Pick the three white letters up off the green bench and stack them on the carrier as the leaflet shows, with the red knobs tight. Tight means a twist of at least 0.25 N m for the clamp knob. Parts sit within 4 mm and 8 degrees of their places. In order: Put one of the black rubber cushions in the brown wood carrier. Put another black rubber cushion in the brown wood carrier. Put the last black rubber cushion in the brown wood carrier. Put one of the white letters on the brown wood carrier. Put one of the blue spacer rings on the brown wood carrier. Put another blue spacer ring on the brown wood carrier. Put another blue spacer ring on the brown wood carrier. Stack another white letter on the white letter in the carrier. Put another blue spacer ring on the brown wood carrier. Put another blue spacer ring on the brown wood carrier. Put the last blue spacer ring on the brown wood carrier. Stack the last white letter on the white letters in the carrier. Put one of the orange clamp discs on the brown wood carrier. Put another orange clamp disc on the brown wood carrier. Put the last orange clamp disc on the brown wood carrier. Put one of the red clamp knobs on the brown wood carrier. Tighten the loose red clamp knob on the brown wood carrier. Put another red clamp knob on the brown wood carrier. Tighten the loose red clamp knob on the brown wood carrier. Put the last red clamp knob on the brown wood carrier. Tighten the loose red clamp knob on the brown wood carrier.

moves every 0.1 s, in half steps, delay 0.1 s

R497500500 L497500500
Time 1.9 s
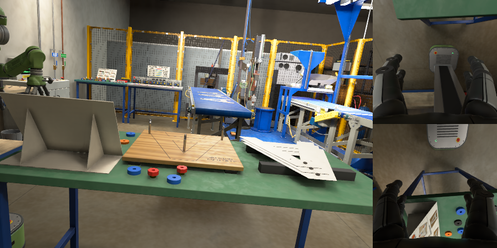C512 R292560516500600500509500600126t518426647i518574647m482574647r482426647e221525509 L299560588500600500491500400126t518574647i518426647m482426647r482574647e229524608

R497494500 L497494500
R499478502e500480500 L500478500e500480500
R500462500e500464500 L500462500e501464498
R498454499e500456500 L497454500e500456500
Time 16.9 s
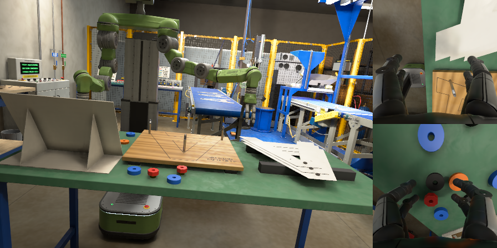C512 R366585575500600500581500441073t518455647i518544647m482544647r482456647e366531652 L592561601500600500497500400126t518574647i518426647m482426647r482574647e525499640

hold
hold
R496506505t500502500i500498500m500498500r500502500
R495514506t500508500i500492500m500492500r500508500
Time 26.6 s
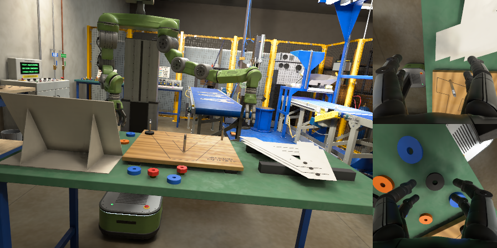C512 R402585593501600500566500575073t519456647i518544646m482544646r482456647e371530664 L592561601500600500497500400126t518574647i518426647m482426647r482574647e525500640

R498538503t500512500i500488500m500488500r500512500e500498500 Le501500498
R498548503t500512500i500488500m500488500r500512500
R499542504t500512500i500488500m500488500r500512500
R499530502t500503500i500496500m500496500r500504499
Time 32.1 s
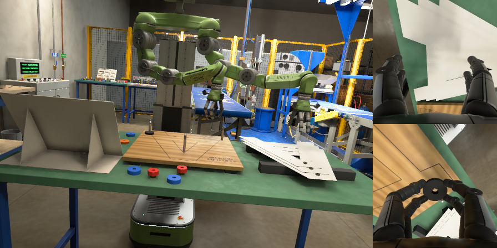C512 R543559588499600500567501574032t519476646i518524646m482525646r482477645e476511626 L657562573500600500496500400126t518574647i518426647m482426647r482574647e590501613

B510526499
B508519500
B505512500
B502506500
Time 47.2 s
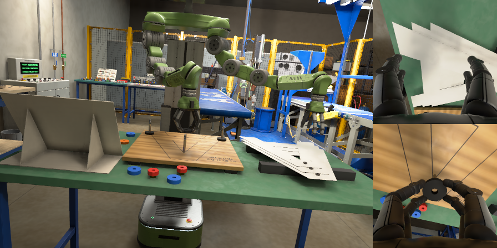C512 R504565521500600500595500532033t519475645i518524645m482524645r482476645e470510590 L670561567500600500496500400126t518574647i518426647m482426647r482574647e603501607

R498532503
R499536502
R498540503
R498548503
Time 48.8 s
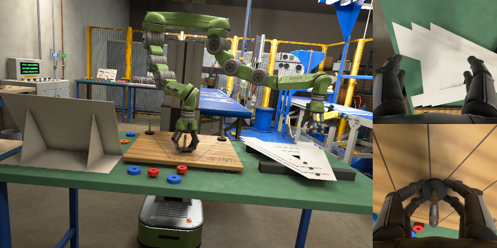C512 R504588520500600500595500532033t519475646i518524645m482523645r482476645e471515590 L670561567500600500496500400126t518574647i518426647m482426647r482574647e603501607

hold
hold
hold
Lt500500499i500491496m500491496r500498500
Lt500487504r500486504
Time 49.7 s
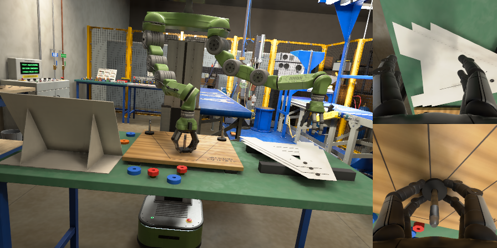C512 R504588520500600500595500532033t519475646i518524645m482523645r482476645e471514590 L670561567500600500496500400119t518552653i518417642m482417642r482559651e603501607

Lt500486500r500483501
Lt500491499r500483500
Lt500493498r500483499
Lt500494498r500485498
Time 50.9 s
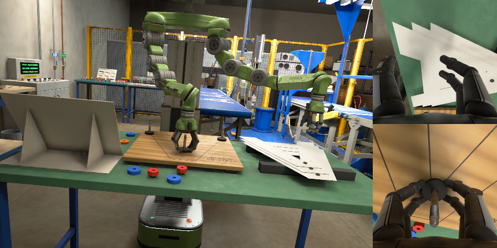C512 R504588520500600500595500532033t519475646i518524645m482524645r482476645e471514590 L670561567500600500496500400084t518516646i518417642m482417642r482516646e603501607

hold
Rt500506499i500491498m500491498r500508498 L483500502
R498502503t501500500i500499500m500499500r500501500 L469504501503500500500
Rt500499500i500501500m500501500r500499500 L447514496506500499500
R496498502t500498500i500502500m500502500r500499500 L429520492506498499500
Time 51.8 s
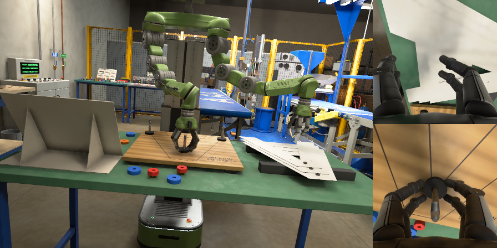C512 R504585520500600500595500532040t519472646i518527646m482526646r482473646e470514590 L649568565501600506497506400084t518516646i518417642m482417642r482516646e588513608

R499412504500498500500t499487501i500516501m500515501r500485501 L444524496
R495412503502496501500i500510501 L467520499503498502500
R478434505502496501500i500504500r500495500 L487510500
R456460511502494501500m500502500
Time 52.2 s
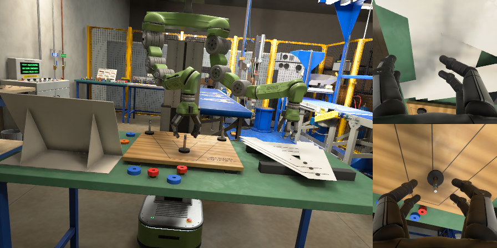C512 R503566520500600499594500534071t518457647i518544647m482543647r482458647e469511591 L637573563500599510498510401084t518516646i518417642m482417642r482516646e580518609

R426480515502490501500
R404490518502488501500t500499500r500499500
R393494522500486500500
R390494522502486501500
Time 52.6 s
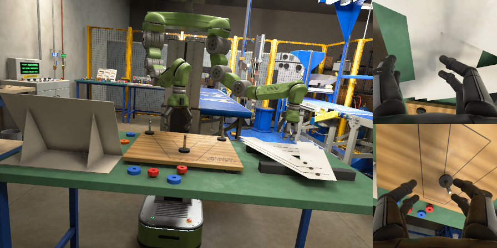C512 R490562523500600499592501539072t518456647i518544647m482544647r482456646e463513595 L637574563500599511498511401084t518516646i518417642m482417642r482516646e580518609

R391494521502486501500 L498498503
R393496522502486501500
R393496522502486501500
R391496521502486501500
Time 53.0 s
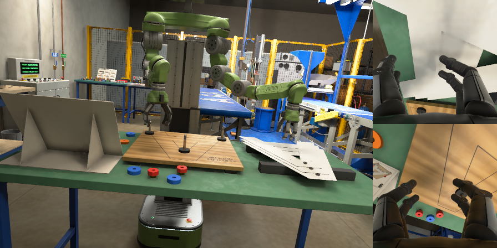C512 R464561527500600499587500550072t518456647i518544647m482544647r482456647e450516603 L637573563500599510498510401084t518516646i518417642m482417642r482516646e580518609

R391496521502486501500
R390496522502486501500
R390496522502486501500
R393496522502488501500
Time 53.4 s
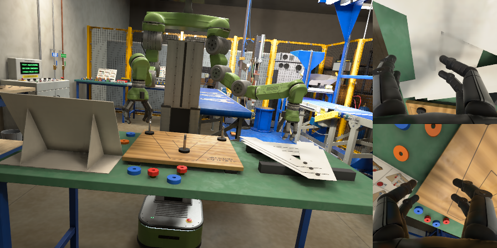C512 R444560531500600499582500558072t518456647i518544647m482544647r482456647e444516606 L637573563500599510498510401084t518516646i518417642m482417642r482516646e580518609

R394496520502488501500
R393494522502486501500
R393494522499486502500
R394494520499486502500
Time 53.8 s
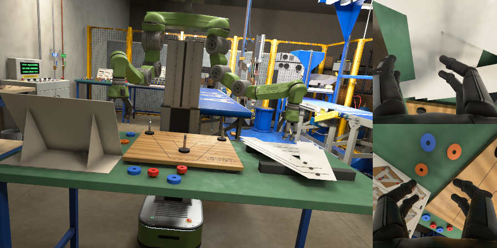C512 R421559535501600500575499566072t518456647i518544647m482544647r482456647e436514608 L637573563500599510498510401084t518516646i518417642m482417642r482516646e580518609

R393496522502486501500
R393494522502486501500
R393496522499486502500
R394496520499488502500
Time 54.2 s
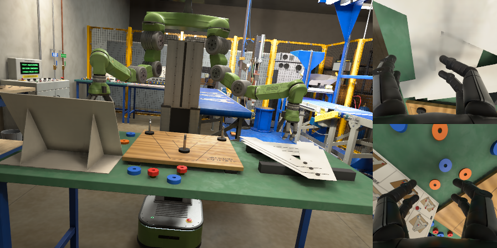C512 R398558539501600500568499573072t518456647i518544647m482544647r482456647e427511608 L637573563500599510498510401084t518516646i518417642m482417642r482516646e580518609

R394494520500488503500
R396492522499486502500
R394494523499486502500
R396496522499488502500
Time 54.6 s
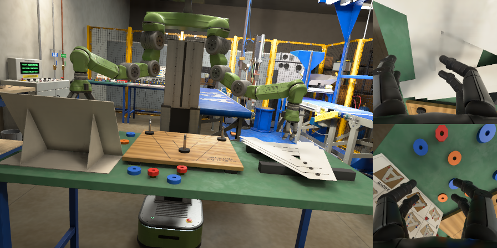C512 R375557542501600500560500580072t518456647i518544647m482544647r482456647e417508606 L637573563500599510498510401084t518516646i518417642m482417642r482516646e580518609

R405498519500490503500
R418500516500492503500
R444508512499494502500
R471514508
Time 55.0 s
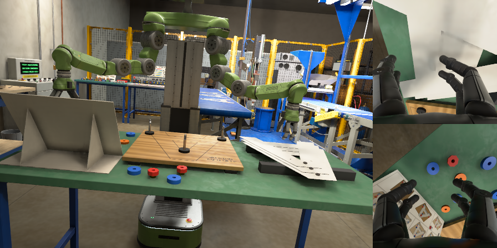C512 R354557546500600501553499585072t518456647i518544647m482544647r482456647e405503603 L636573563500599510498510401084t518516646i518417642m482417642r482516646e580518609

R492510504
hold
hold
hold
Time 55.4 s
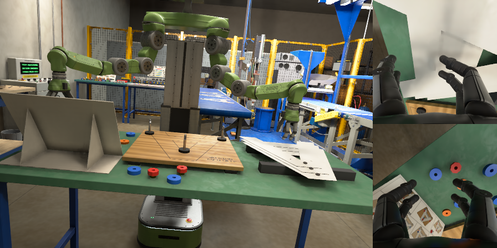C512 R350559547500600500552500585072t518456647i518544647m482544647r482456647e403503603 L636573563500599510498510401084t518516646i518417642m482417642r482516646e580518609

hold
hold
R500500503 L502500501
hold
R503498502
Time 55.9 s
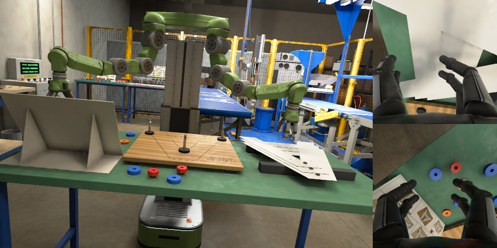C512 R350559547500600500552500585072t518456647i518544647m482544647r482456647e403503603 L637573563500599511498511401084t518516646i518417642m482417642r482516646e580518609

hold
hold
hold
L502510501
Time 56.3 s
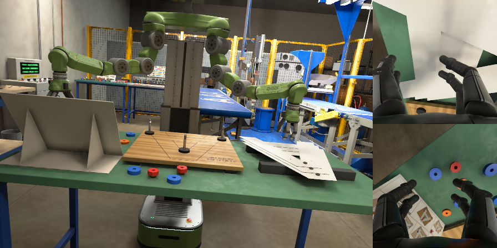C512 R351559547500600500552500585072t518456647i518544647m482544647r482456647e404503603 L637574563500599511498511401084t518516646i518417642m482417642r482516646e580518609

L503522500
L506536499498502499500
L504548501
L502544501
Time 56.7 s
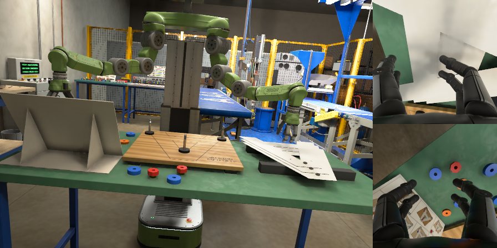C512 R351559547500600500552500585072t518456647i518544647m482544647r482456647e404503603 L637578563500599510497510401084t518516646i518417642m482417642r482516646e581519609

L500528503
L498514509
L499504520
L500504536r500501501
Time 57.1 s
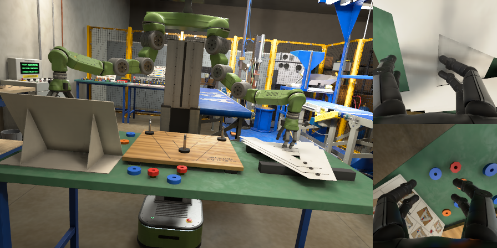C512 R351559547500600500552500585072t518456647i518544647m482544647r482456647e404503603 L638585563501600510497510401083t518515646i518417642m482417642r482516646e581521609

L501504547
L502508558
L502508565
L503508564
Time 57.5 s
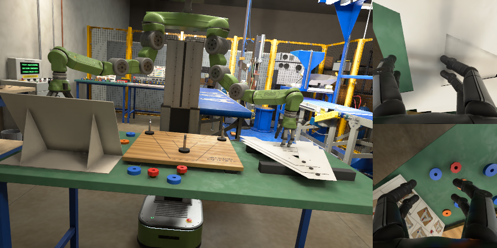C512 R350559546500600500553500585072t518456647i518544647m482544647r482456647e404503603 L638584570501600509497509400085t518518647i518417642m482417642r482520647e578524614

L501508557
L501508544t500499500
L500506528
L499498517r500498500
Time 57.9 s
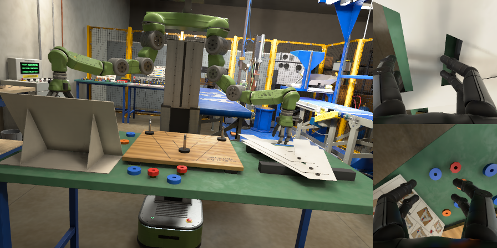C512 R351559547500600500553500585072t518456647i518544647m482544647r482456647e404503603 L638584581501600509497509400085t518518647i518417642m482417642r482520647e575527621

R502498501 L499490507
L501492493503500500500
L499498482t500499500
L498502486
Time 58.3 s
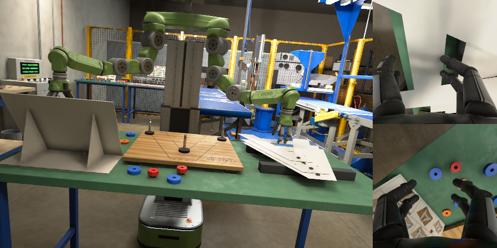C512 R351559546500600500552500585072t518456647i518544647m482544647r482456647e404503603 L638583582501600510497510401085t518517647i518417642m482417642r482519647e575526620

L499500494
hold
hold
L499508502
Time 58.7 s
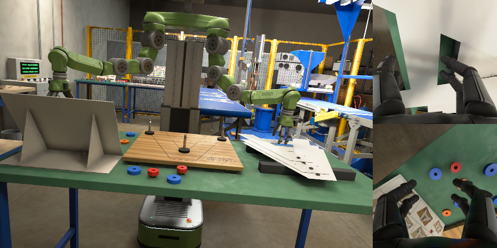C512 R351559547500600500552500585072t518456647i518544647m482544647r482456647e404503603 L638583579501599510497510401085t518517647i518417642m482417642r482518647e576526619

L499518502
L499522504
L501520506
L499518507
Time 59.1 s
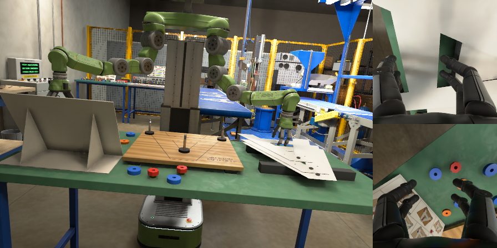C512 R351559547500600500552500585072t518456647i518544647m482544647r482456647e404503603 L638587579501599510497510401085t518517647i518417642m482417642r482518647e576527619

L501514508
hold
hold
L500500503
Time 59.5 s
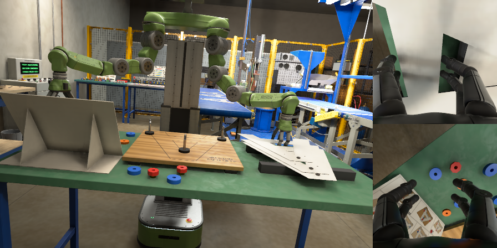C512 R351559547500600500552500585072t518456647i518544647m482544647r482456647e404503603 L638590580501599510497510401085t518517647i518417642m482417642r482518647e575528620

hold
Lt500489498i500506503m500506503r500492499
Lt500477488i500507503m500507503r500488496
Lt500477487i500513505m500513505r500488495
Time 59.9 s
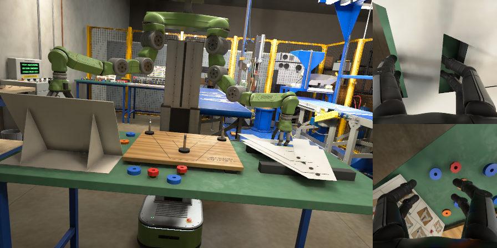C512 R351559547500600500552500585072t518456647i518544647m482544647r482456647e404503603 L638590581501599510497510401077t518511646i518419643m482419643r482515647e575528620

Lt500478486i500513505m500513505r500488495
Lt500479485r500489494
Lt500479485r500489494
Lt500480485r500489493
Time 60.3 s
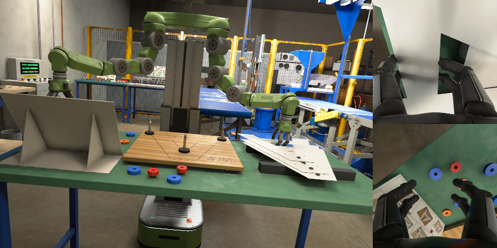C512 R351559546500600500552500585072t518456647i518544647m482544647r482456647e404503603 L638591581500599512497512401069t518504642i518419643m482420643r482502641e576528619

Lt500482486i500516506m500515506r500489493
Li500518507m500516506r500489493
Lm500517506
hold
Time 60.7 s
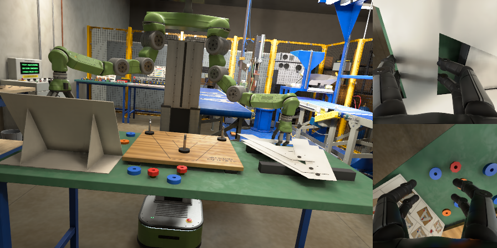C512 R351559546500600500552500585072t518456647i518544647m482544647r482456647e404503603 L638591581500599512497512401068t519502640i518418643m482419643r482498639e576527619

hold
L499482502
L499476502
L499464502
L497454500
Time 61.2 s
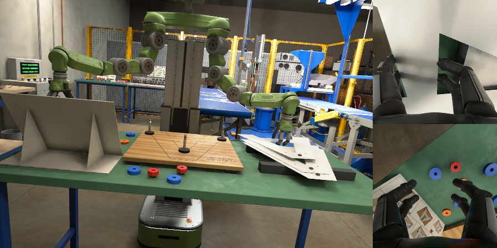C512 R351559546500600500552500585072t518456647i518544647m482544647r482456647e404503603 L638588581500599512497512401067t519500639i518418643m482419643r482498639e576527619

L494440501
L489426501i500514506
L486430502
L486444502i500515506
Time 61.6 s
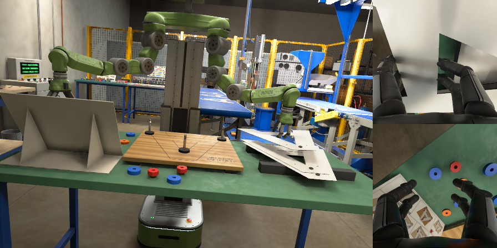C512 R351559546500600500552500585072t518456647i518544647m482544647r482456647e404503603 L637578581501599512497512401067t519500638i518418643m482419643r482498639e575525620

L488462503
L492472501
hold
hold
